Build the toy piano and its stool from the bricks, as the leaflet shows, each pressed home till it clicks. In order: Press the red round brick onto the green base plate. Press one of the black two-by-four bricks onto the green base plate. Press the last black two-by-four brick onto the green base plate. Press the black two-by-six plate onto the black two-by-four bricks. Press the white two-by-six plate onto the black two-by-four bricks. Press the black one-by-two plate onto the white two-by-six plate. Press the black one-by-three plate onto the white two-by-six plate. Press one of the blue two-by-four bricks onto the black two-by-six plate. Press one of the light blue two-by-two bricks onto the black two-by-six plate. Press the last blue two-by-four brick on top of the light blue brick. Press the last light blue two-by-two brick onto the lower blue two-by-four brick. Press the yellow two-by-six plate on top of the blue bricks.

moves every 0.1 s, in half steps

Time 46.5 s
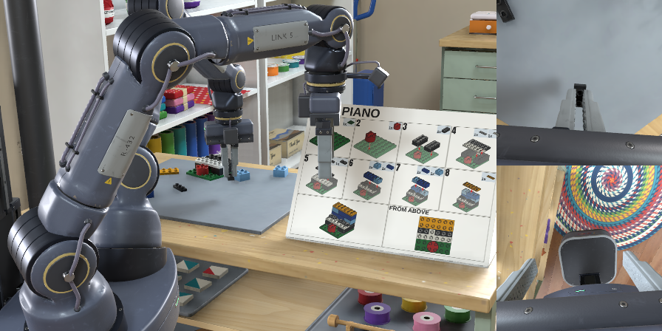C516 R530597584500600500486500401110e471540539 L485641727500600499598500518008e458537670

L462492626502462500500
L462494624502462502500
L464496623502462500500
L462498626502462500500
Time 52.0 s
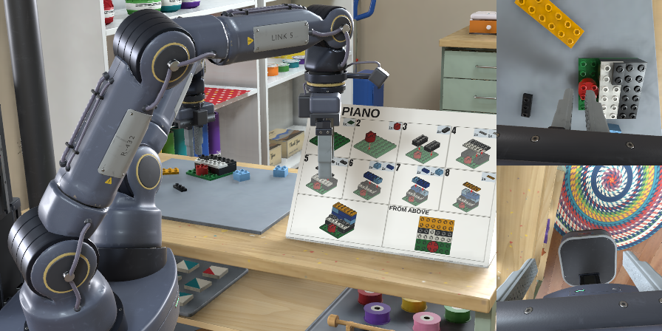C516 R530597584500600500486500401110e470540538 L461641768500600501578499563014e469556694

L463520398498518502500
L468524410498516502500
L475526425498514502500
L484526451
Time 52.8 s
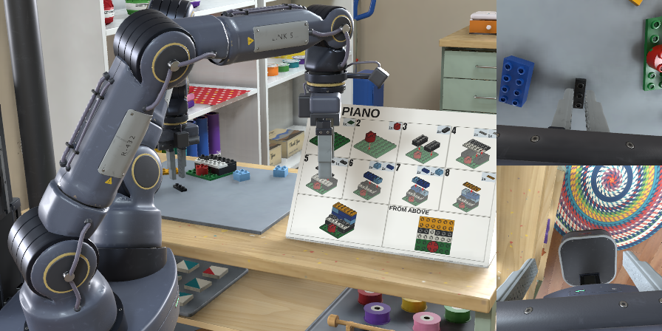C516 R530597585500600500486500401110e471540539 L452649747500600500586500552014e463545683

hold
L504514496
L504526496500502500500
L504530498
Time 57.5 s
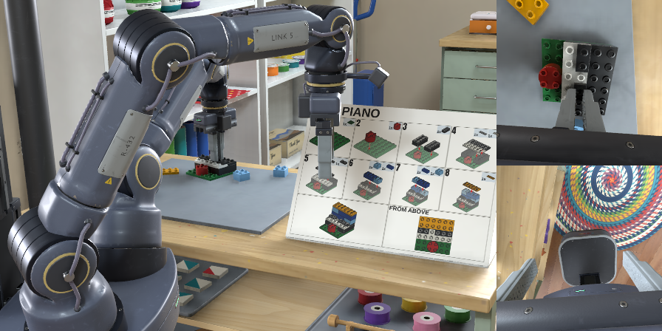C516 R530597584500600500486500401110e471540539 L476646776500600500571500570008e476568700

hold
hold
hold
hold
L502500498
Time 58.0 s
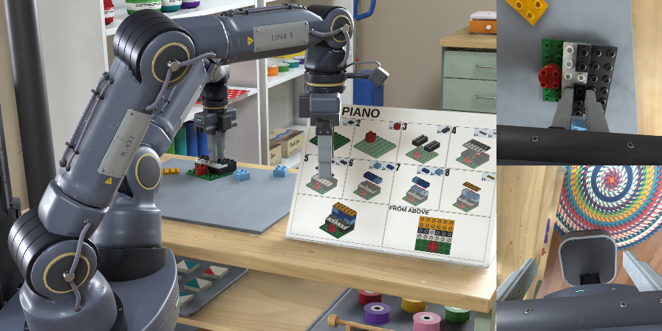C516 R530597584500600500486500401110e470540539 L476646776500600500572501570014e476568700

L502486498
L496472494500500500516
L473472473500508500500
L446482447500518500500
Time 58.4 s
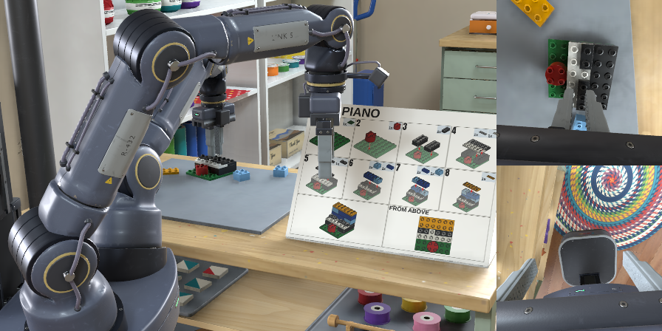C516 R530597585500600500486500401110e470540538 L474642774500600500573501568014e474564697

L427488431500524500500
L417490422500526500500
L412496416500528500500
L412500414500530500500
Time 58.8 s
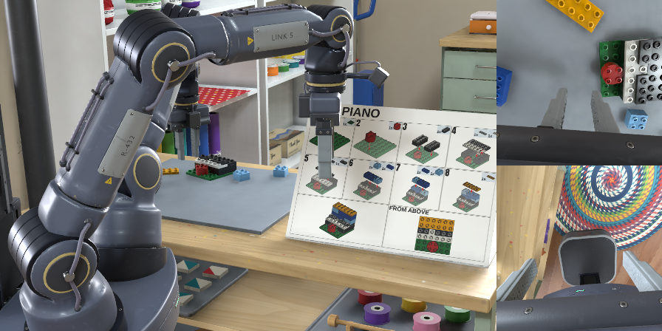C516 R530597584500600500486500401110e471540539 L456640758500600500585500553030e465548687

L414508416500528502500
L414512418500528502500
L425516427498526502500
L439516439498522502500
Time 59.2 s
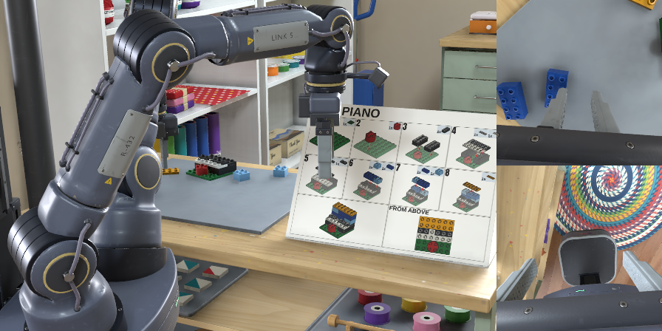C516 R530597584500600500486500401110e471540539 L440642744500600501593500536030e455540678

L462520460498512502500
L483520479
L496514492
hold
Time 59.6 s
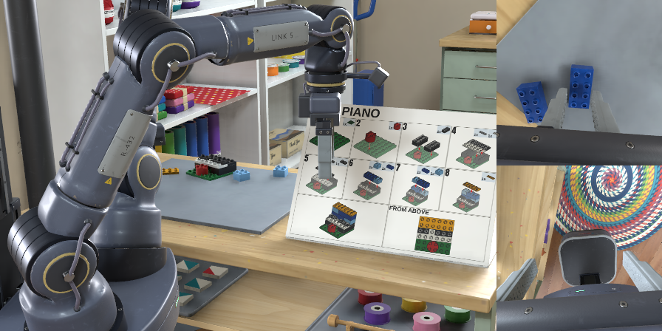C516 R530597584500600500486500401110e471540539 L432646737500600500596500529030e453539677

L502500496
hold
L504502496
L506514498
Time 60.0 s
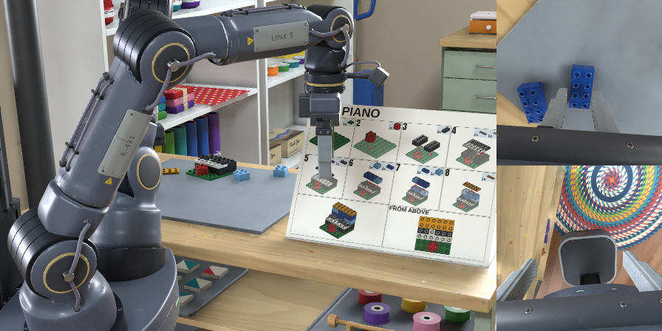C516 R530597584500600500486500401110e471540539 L432646737500600500596500529030e453539677

L508526496
L506528496502500500500
L502522496
hold
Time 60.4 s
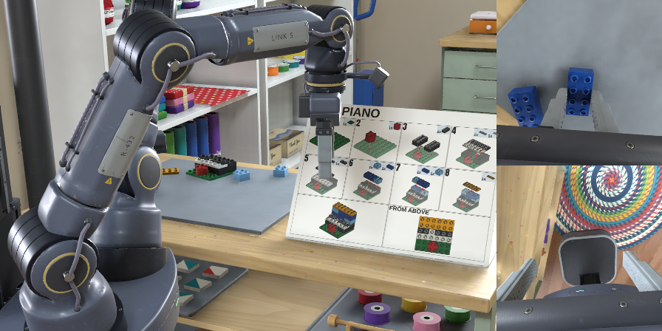C516 R530597584500600500486500401110e471540539 L433651737500600500596500529030e455541680

hold
L504502498500500500469
hold
hold
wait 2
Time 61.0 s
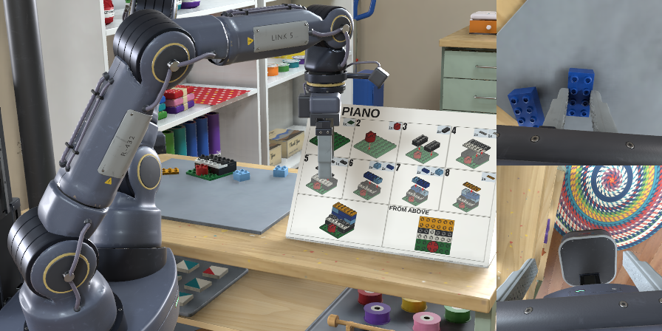C516 R530597584500600500486500401110e471540539 L432651737500600500596500529025e455541680

hold
hold
hold
L504474496
L508450500
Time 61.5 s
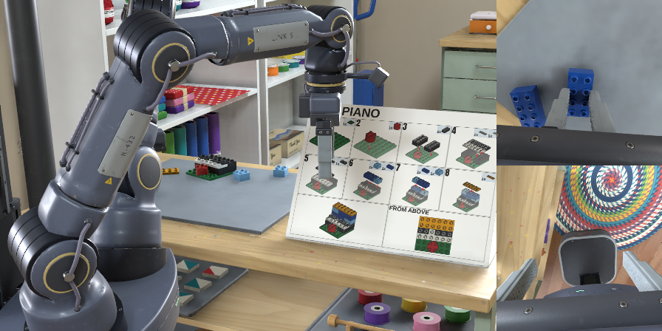C516 R530597585500600500486500401110e471540539 L433649737500600500596500529025e454540679

L525450521500494500500
L546470546498486500500
L565478569498480502500
L571478577500478500500
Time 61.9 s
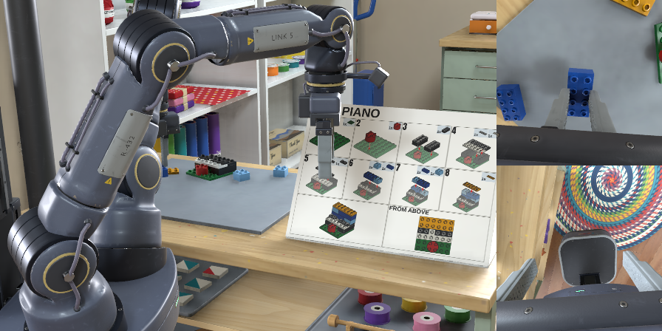C516 R530597585500600500486500401110e471540539 L443640748499600500592501539025e457541680

L574478579502476500500
L574482581502476500500
L574488581500476500500
L574492583500476498500
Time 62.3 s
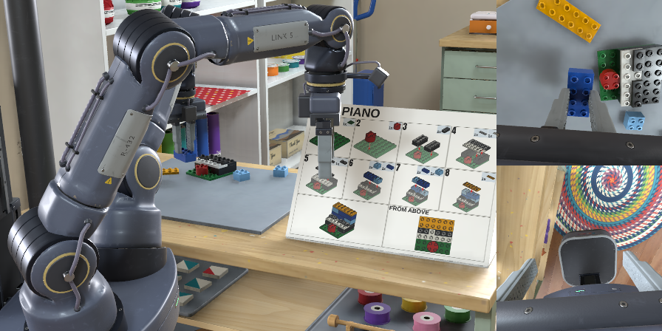C516 R530597584500600500486500401110e471540539 L458637766499600499584501555025e466552690

L572496583502476498500
L572498583502476500500
L565502573502478500500
L555504561502482500500
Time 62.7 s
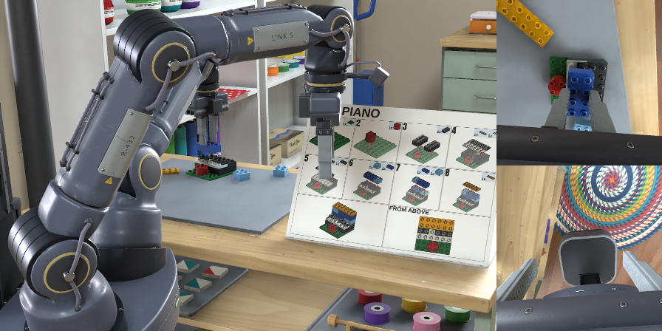C516 R530597585500600500486500401110e470540538 L472636782499600500573501568025e472568702

L536510538502490498500
L517516517
L508512504
L502506500
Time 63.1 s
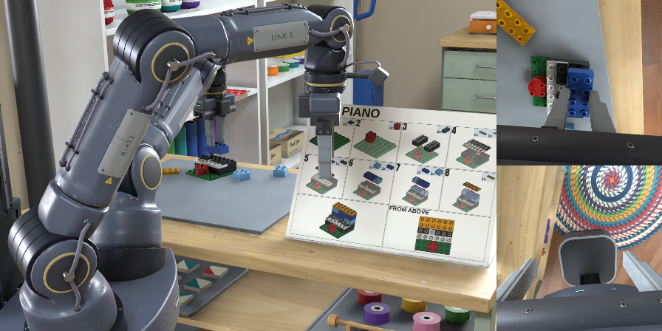C516 R530596584500600500486500401110e470540538 L475639786500600500571500570025e472577707

hold
hold
L502502498
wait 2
L502508498
L500516498
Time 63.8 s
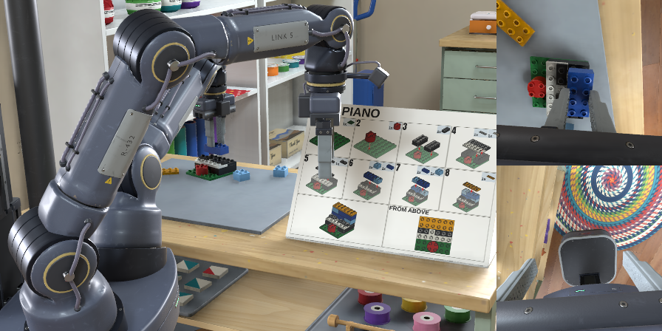C516 R530597584500600500486500401110e470540538 L475639786500600500571500570025e472577707

L498516496
L498512496500500502500
L500508496
L502510496
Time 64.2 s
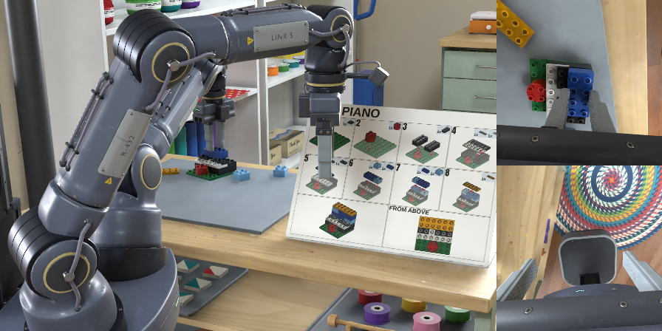C516 R530597584500600500486500401110e470540538 L475642786500600500571500570025e472577707

L502512498
L502520498
L502526498
L502532498
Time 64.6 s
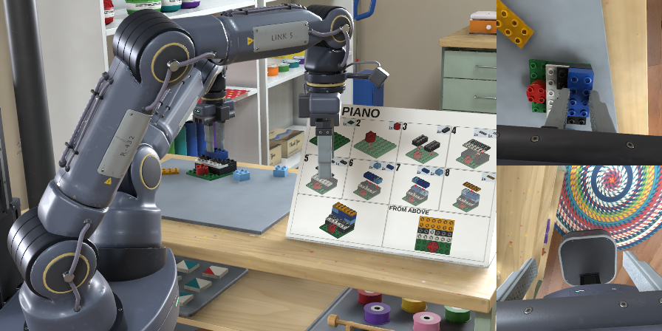C516 R530597584500600500486500401110e471540539 L475642786500600501571500570025e472577707

hold
L502526498498500500500
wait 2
L502514498
L502504498498500500514
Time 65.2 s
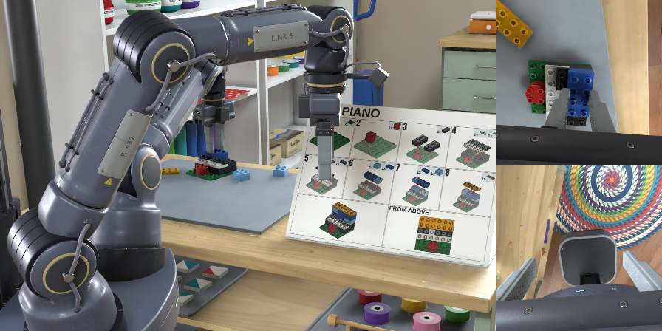C516 R530597584500600500486500401110e471540539 L475643786500600501571500570025e472577707

L502502498498500500506
hold
hold
L502502496
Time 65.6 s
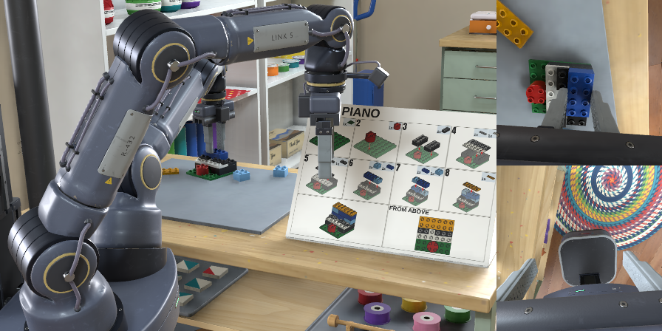C516 R530596585500600500486500401110e470540539 L475643786500600500571500570029e472577707

hold
L502498496
L502486498
L504472494
L521474471500506500500e507466478
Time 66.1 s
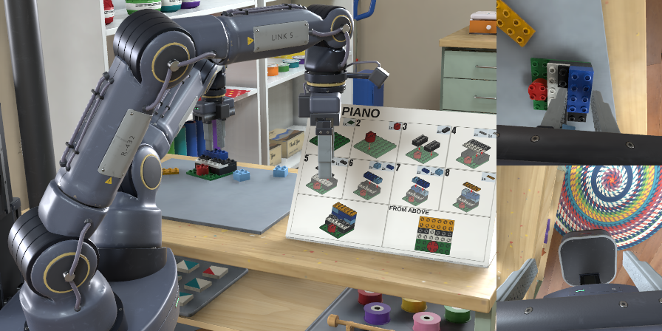C516 R530596584500600500486500401110e470540538 L475640786500600500571500570031e472576707

L543486444500512500500
L560502423500516500500
L562514417500518502500
L556526422500518502500
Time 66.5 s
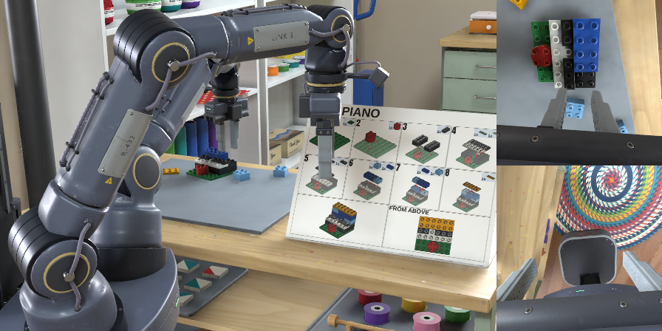C516 R530597584500600500486500401110e470540538 L485639772500600500578500562031e479564695

L545530436500514500500
L528530461500508500500
L515524481
L506516492
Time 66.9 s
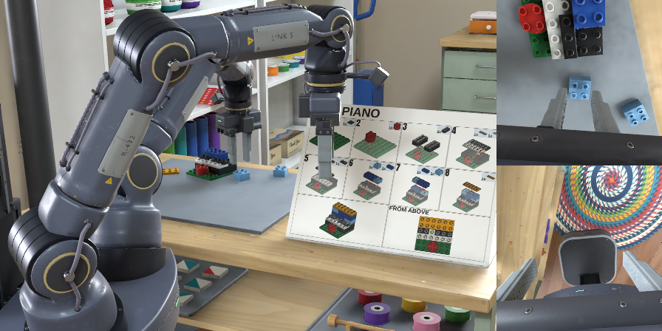C516 R530597584500600500486500401110e470540539 L491645763500600500583500557031e482560690

hold
hold
hold
L502514498
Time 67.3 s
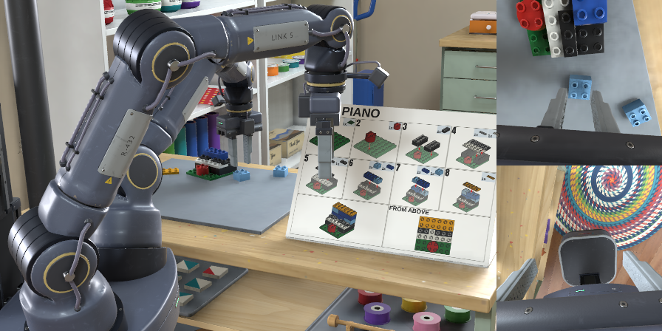C516 R530596584500600500486500401110e470540538 L492646762500600500582500557031e482560689

L504526498
L504528498
L502522500
hold
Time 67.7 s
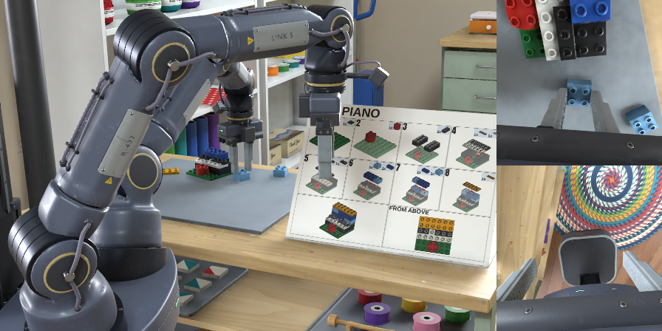C516 R530597584500600500486500401110e470540538 L492651762500600500583500556031e483562691

hold
L502502498500500500469
hold
hold
hold
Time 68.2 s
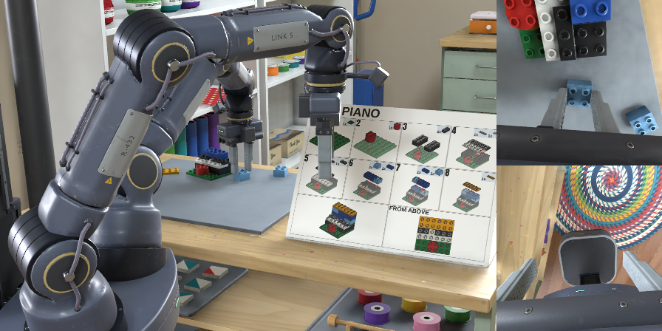C516 R530597584500600500486500401110e470540538 L492651762500600500583500556025e483563691

hold
hold
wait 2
L502474498
L500446502
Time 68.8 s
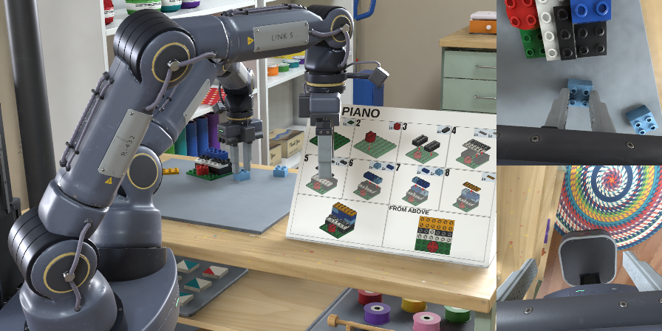C516 R530597585500600500486500401110e470540539 L492649762500600500583500556025e483562690

L489430522500492500500
L478434543500484500500
L469448563500478500500
L467466565500476500500
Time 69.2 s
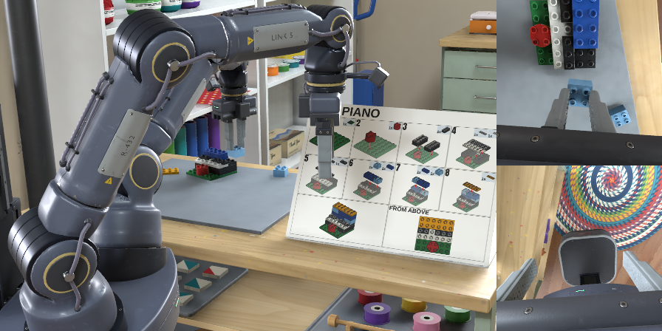C516 R530597584500600500486500401110e470540539 L488636770500600500577500564025e480563694

L476488547500484500500
L489508524
L500514506502498500500
L502508500
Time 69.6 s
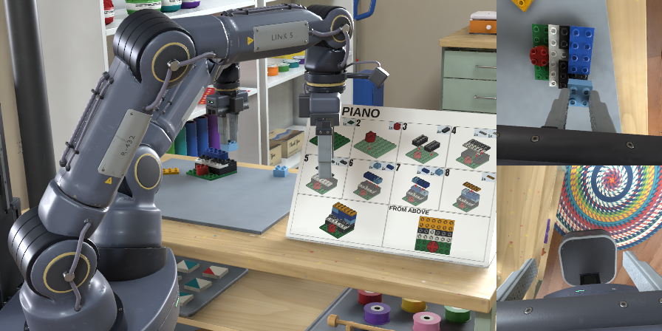C516 R530597584500600500486500401110e470540538 L484635777500600500572500570025e478569699

hold
hold
L500524498
L498542498
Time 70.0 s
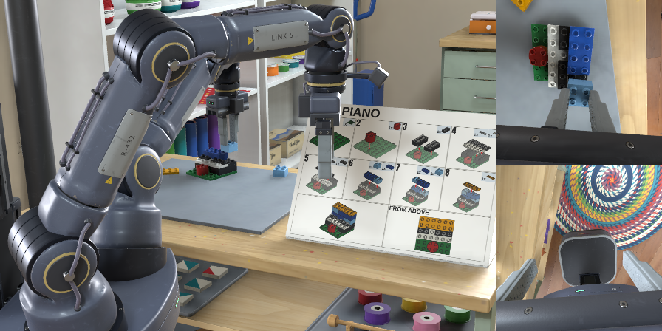C516 R530596584500600500486500401110e470540538 L484637777500600500571500570025e478569699

L496538500
L496518500
L498508498
L500508498
